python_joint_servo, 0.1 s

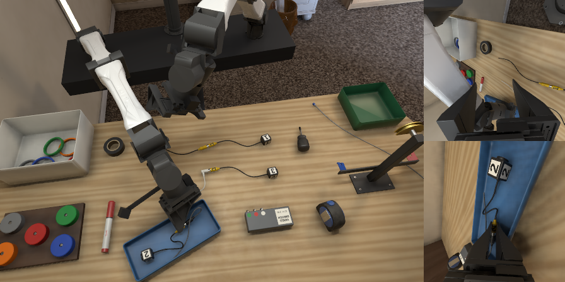R joints 20 79 28 31 87 -96, 729 -93 820, 61 28 -74, -65 -35 -67, 10. L joints 33 44 52 55 66 55, 450 -79 981, 13 -58 -80, -22 77 -60, 75. Camera 913 -13 1532, -51 7 -85, 19 98 -3
right.servo_j([0.350, 1.374, 0.486, 0.543, 1.516, -1.672])
right.gripper.move(0.010)
left.servo_j([0.580, 0.772, 0.911, 0.963, 1.144, 0.960])
left.gripper.move(0.075)

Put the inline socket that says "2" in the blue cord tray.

right.servo_j([0.350, 1.380, 0.466, 0.547, 1.515, -1.672])
right.gripper.move(0.005)
